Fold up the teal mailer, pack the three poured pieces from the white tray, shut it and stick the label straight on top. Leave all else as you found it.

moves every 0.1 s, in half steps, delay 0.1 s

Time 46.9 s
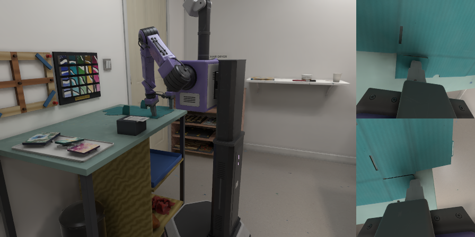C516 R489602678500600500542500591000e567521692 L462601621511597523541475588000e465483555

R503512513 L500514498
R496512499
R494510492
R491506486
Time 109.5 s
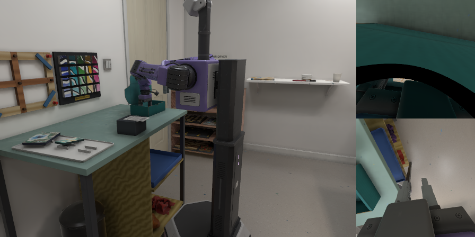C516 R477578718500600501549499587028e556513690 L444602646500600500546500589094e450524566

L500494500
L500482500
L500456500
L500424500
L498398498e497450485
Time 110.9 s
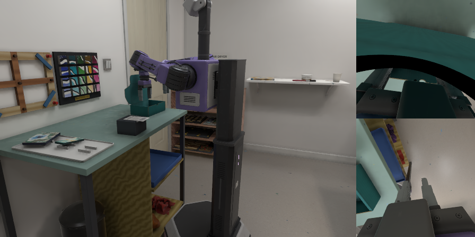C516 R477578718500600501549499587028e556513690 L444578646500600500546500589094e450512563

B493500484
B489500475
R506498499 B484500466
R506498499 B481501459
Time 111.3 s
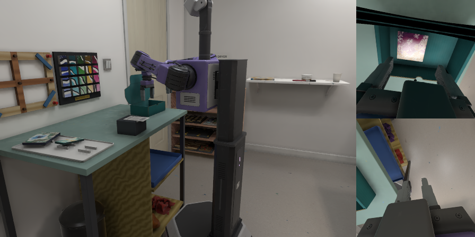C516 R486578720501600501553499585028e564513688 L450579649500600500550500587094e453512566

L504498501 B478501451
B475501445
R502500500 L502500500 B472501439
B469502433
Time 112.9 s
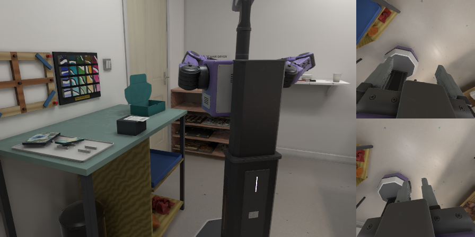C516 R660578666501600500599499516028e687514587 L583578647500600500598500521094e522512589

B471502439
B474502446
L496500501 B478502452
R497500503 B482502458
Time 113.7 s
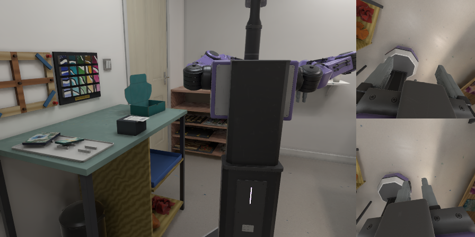C516 R701578616501600500599499487028e705514533 L622578620500600501600500491094e547512582

R497500503 L495500503 B497501499
L497502503 B492501510
B484501522
R497496497 L497498495 B476500537
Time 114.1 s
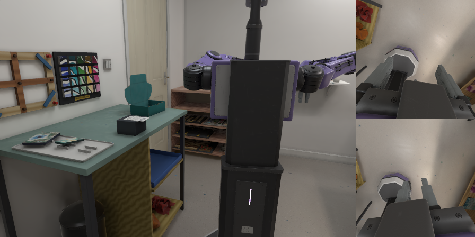C516 R701579614501600500599499486028e705513530 L622579618500600500600500491094e547512581

R495494495 L495494493 B468499551
R492496498 B461498563
L494498501 B456497571
B451497578
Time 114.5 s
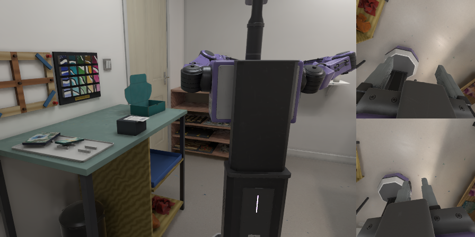C516 R685578615501600500600499498028e698513532 L606578609500600500600500502094e536512564

B447496582
R500498498 L501498496 B444495585
B443495587
R498498500 B443495584
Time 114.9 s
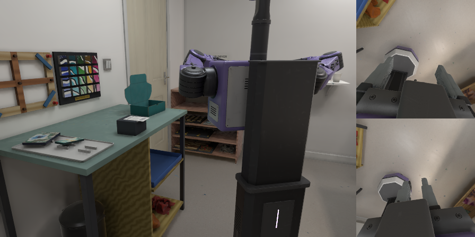C516 R653578613501600500598499520028e684513536 L577578591500600500597500524094e519511531

B445495582
B448495578
B451495571
R502500500 B456496562
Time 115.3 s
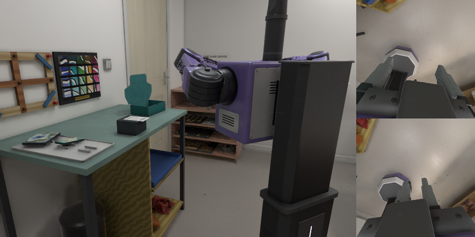C516 R620578604501600501590499543028e669513537 L552578564500600501588500547094e510511492

L502500500 B462496552
B469497541
R503504503 L503502505 B476498530
B485498517
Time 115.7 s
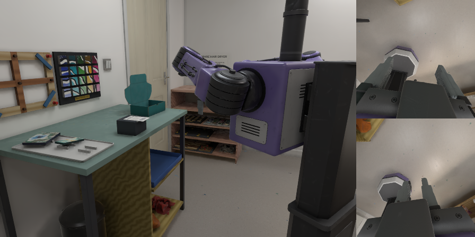C516 R599578593501600501582499558028e659513535 L539578542500600501579499561094e510511464

B493498509
R501502504 L501502504 B502498507
B512498514
B523499528
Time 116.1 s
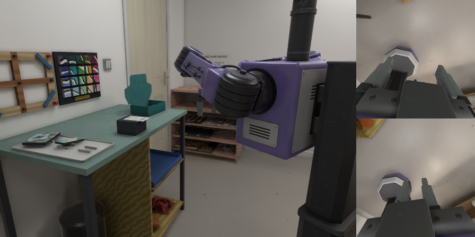C516 R597578590501600501580499560028e658513534 L538578537500600501577500563094e511512458

L493504503 B532500545
R489502502 L489504502 B540501558
B548502565
R494500499 L494500499 B555503572
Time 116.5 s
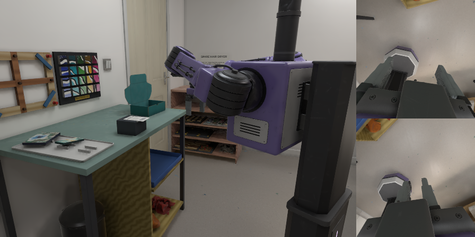C516 R573578599500600501574499567028e639513549 L519578541500600500571500570094e499512460

B560504579
R496502501 B564505584
R494500499 B567506586
B568506586
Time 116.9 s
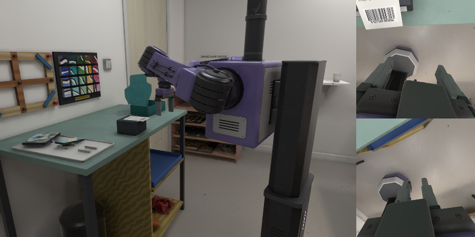C516 R518578609500600501558499581028e593513573 L478578541500600500555500584094e476511457

L497500495 B568506584
B566506580
B562506575
B556505568
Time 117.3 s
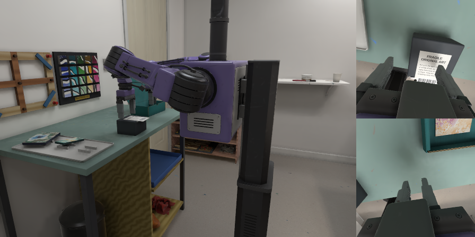C516 R454578606500600501537499593028e536513589 L431579530500600500533500594094e449511448

B550504558
L506496499 B543504548
R508496500 B534503538
R506498501 B525502526
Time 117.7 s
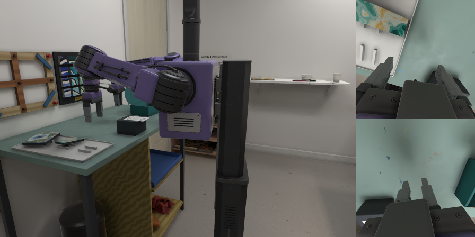C516 R406578592500600501519499598028e490513591 L398579514500600500515500599094e432511437

B515502513
R509498504 L507496504
hold
R508496502
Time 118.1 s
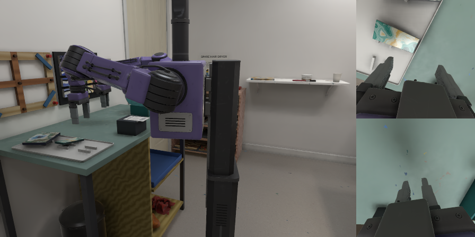C516 R393579587500600501514499599028e477513591 L389579509500600500510500600094e426511434

hold
hold
hold
hold
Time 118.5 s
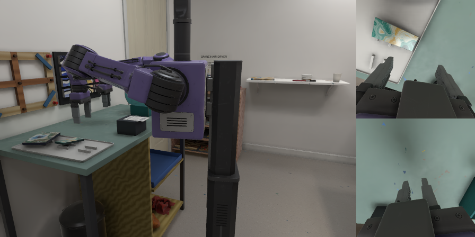C516 R394578588500600501514499599028e478513591 L390578509500600500510500599094e426511434

hold
hold
hold
hold
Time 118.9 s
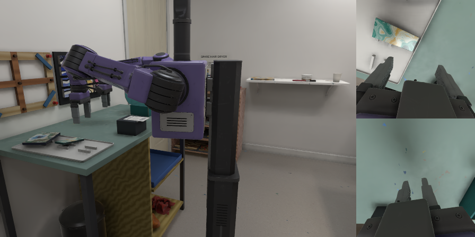C516 R394578588500600501514499599028e477513591 L390578509500600500510500600094e426511434

R493504457502482502500 L493500457 B500500500
R488508415501464504535 L488500415500502500500
R484508382503450507500 L486498382e475474386
R483506375503448507500 L485500376
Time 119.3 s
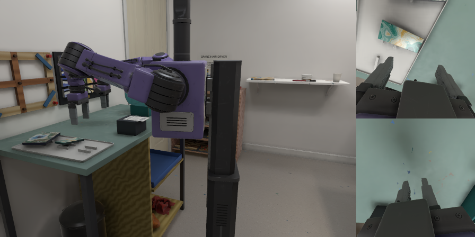C516 R393579581498600501504499600039e476513590 L389578503499600500510500599094e425509427

R482508379503448507500e471500483 L484500380500502498500
R483512385501450506500e466502480 L483502383
R485512386500450508500e461502475 L485500386498502500500
R483510383500450508500e458500470 L486502382498502500500
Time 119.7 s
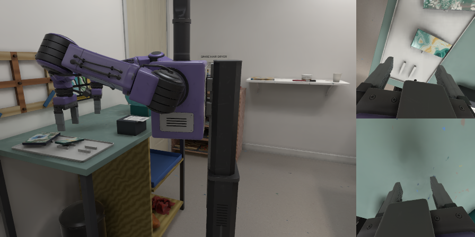C516 R389581558494600502471496595063e470512587 L385578480500600501511499599094e422505406

R484510382500450508500e455500465 L486500380
R484510382501450506500e453502463 L484500380500502500500
R483512383501450506500e452504458 L484502382
R483510383501448506500e451506454 L486502390498502500500
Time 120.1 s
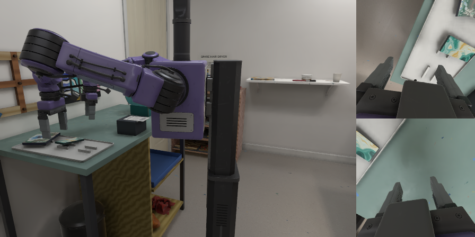C516 R386583536489599500442493581063e462512580 L383578458499600501512499599094e425505387

R483510383500448508500e452508450 L490500426498502498500
R483510383500450508500e451514446 L495500466
R483510385500450508500e452516442 L499500494
R485510394501452506500e456514441
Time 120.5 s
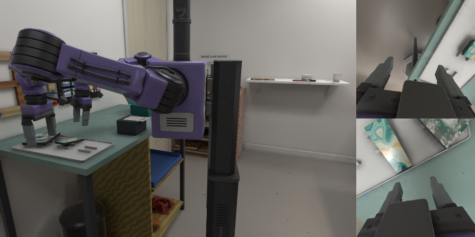C516 R383585514485599497418490557063e452513571 L380579443500600501514499599094e428506376

R490506428501468504500e470512458
R495502466e488504481
R499500494500498502500
hold
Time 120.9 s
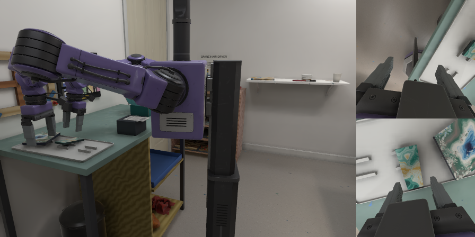C516 R381586499484598494408487537063e446516563 L380579443500600501514499599094e428506376

hold
hold
hold
R500532498495500497500
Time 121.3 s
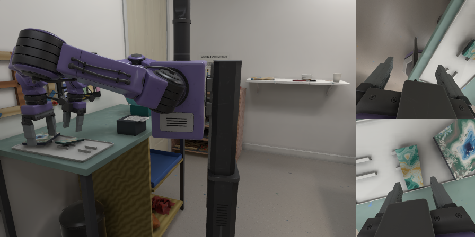C516 R381586500483598494408487537063e447515563 L380579443500600501514499599094e428506376

R500562500489498493500
R502570500
R500552502494500499500e495536503
R500534498
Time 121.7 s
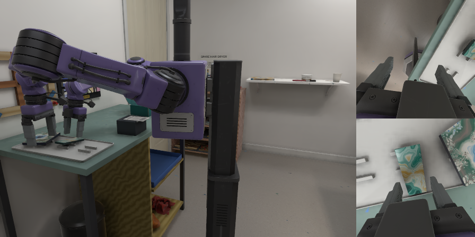C516 R381595499486598489408491537063e446520563 L381579443500600501514499599094e428506376

R500524498
R500514500
hold
hold
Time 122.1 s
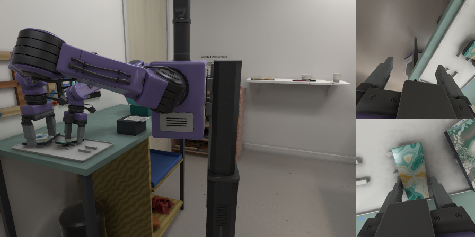C516 R381600499486598488408491537063e445524563 L381579443500600501514499599094e428506376

hold
R502500500500500500481
hold
hold
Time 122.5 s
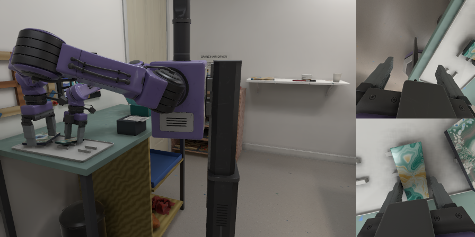C516 R381600499486598488408491537055e445524563 L380579443500600501514499599094e428506376

hold
hold
hold
R500500500500500500490
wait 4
R516472528500504498500
R532448558500510498500
R547444591498520498500e561466577
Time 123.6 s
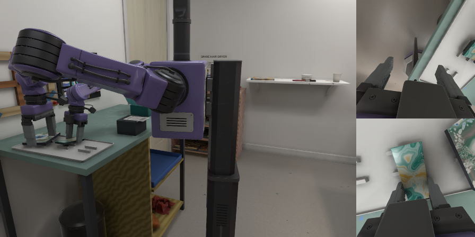C516 R381600500486598488408491538050e446523564 L380579443500600501514499599094e428506376

R556462605499528496500e572478582
R558476614499532496500e580490582
R560482614501532494500
R561482612501532494500
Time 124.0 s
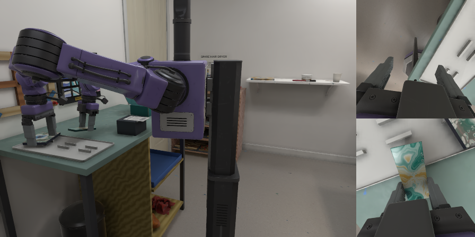C516 R391591519485598490415493552050e459518579 L381579443500600501514499599094e428506376

R561480612499534494500
R560480614499534494500e598512557
R562482615499534494500
R562484615501532494500
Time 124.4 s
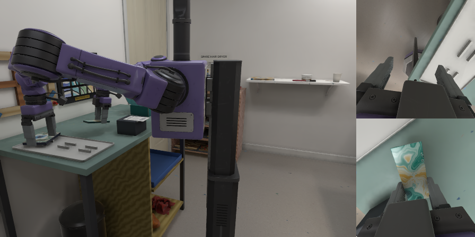C516 R402588539486599492428495569050e477518592 L380579443500600501514499599094e428506376

R560482614501532494500
R560482614501534494500
R560482614499534494500
R560482614499534496500
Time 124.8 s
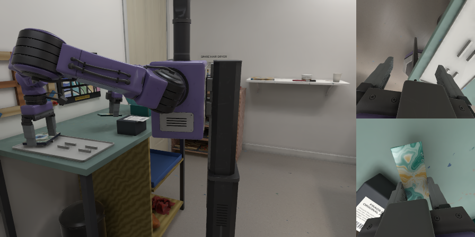C516 R413584561488599495443497582050e496522598 L380579443500600501514499599094e428506376

R560484614501534496500
R560484614501534494500
R560482614501532494500
R560482614499532494500
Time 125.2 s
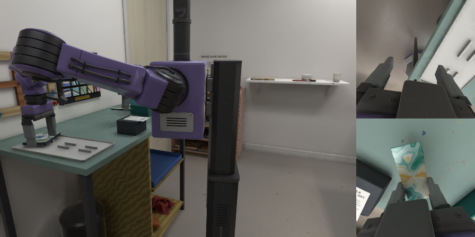C516 R425581582489599497462499593050e513531600 L381579443500600501514499599094e428506376

R560484614499534494500
R560484616501534494500
R560486616501534496500
R560490618501534496500
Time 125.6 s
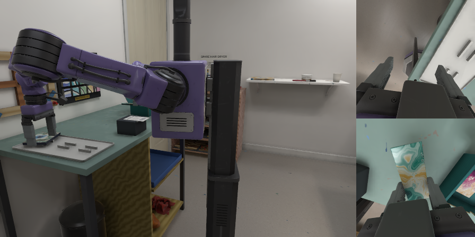C516 R436578603492600498483501598050e523537598 L381579443500600501514499599094e428506376

R560494618501534494500
R560496618501534494500
R558498618501534494500
R558498618501534496500
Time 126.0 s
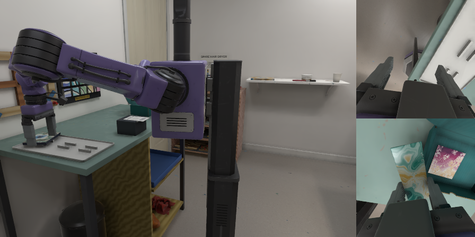C516 R447577625495600499504501600050e527540597 L381579443500600501514499599094e428506376

R558500618501532496500
R553502619501532496500
R541506618501532496500
R506518612501534494500
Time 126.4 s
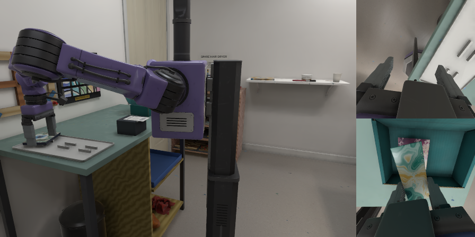C516 R457577646497600499525502597050e525538597 L381579443500600501514499599094e428506376

R472526598501532494500
R467518564505522497500
R481506531
hold
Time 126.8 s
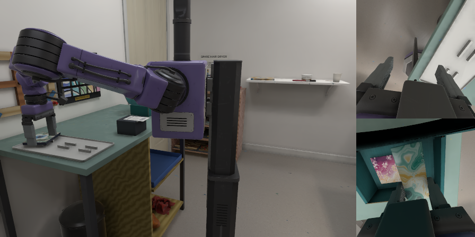C516 R456581664501600499543501590050e509528600 L380579443500600501514499599094e429506376

hold
hold
hold
hold
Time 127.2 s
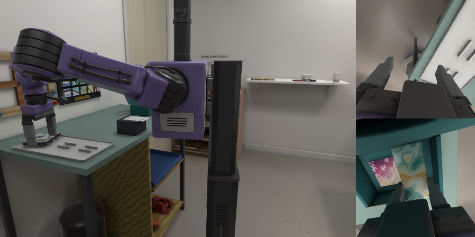C516 R455581665500600501544500590050e508528600 L381578443500600501514499599094e428506376

hold
R500498500
hold
hold
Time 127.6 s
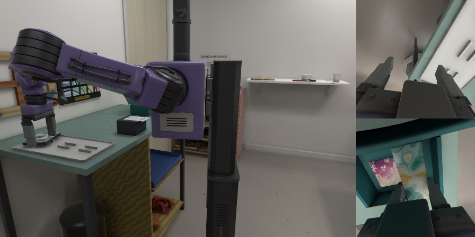C516 R455581665500600500544500590049e508528600 L381579443500600501514499599094e428506376

hold
R508504502498498500500
R516514504498494500500
R516548504
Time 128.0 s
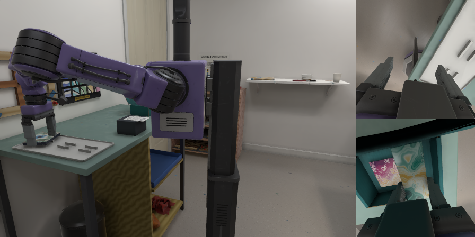C516 R455581665500600500544500590049e508528600 L380579443500600501514499599094e428506376

R508580502
R502590500
R500578502
R500556500
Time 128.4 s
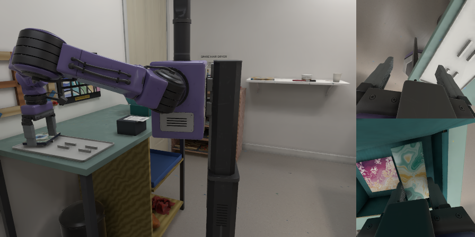C516 R457594666501600499542500591049e508530600 L381579443500600501514499599094e428506376

R500538500
R500520498
R500508500
hold
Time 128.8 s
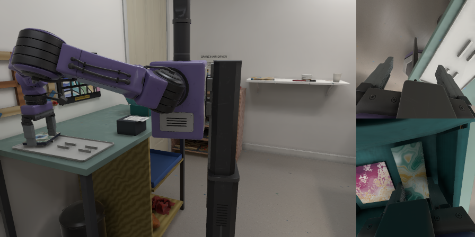C516 R457602666500600500542500591050e506530600 L381579443500600501514499599094e428506376

hold
R500504500500500500510
hold
hold
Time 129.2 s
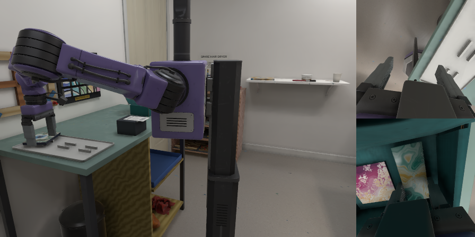C516 R457602666501600500542500591054e506530600 L381579443500600501514499599094e428506376

hold
R500496500
R500486500
R500472500
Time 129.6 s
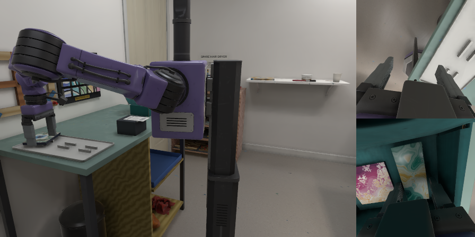C516 R457602666501600500541500591059e506530600 L381579443500600501514499599094e428506376

R500440498
R500410498
R500392500
R500394500
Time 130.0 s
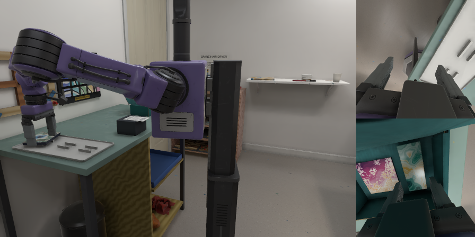C516 R457590666500600500541500591059e508530600 L381579443500600501514499599094e428506376

R500428500
hold
hold
R500500500
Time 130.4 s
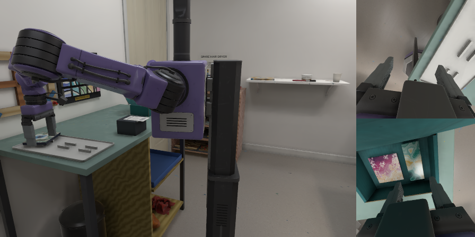C516 R457578666500600500542500591059e509528600 L380579443500600501514499599094e428506376

hold
R504498493500498500500 L498500500
R522496464500486502500 L492502506500508502500
R538492431503474503535e601564490 L484502515497518503500
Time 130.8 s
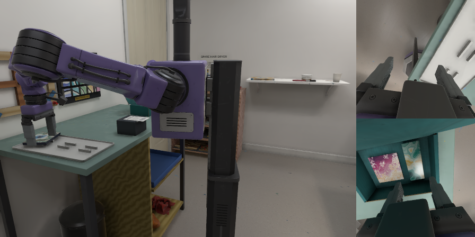C516 R458578665501600500541500591059e509528600 L380579443500600501514499599094e428506376

R524492403505464505500e607566481 L481502522495524505500
R494492388507462504500e579552479 L478502524494526507500
R465496381505462503500e547534484 L474504523497526505500
R450498378503462503500e529522488 L473506521497526505500
